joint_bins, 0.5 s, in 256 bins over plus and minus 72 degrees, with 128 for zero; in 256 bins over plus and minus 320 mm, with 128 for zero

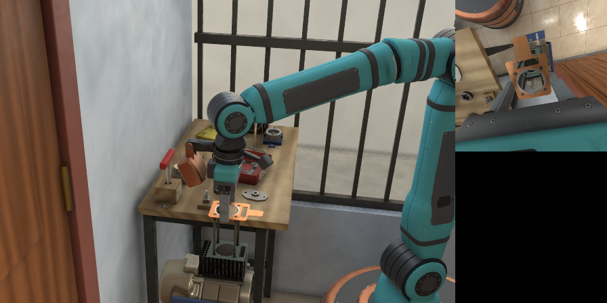R joints -16 -4 109 0 75 25, 582 153 113, 0 0 -100, 16 99 0, 71. Base. Camera 590 1138 712, 0 -91 -42, -100 -1 3

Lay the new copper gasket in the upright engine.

128 128 129 128 127 128 141 128 128 128
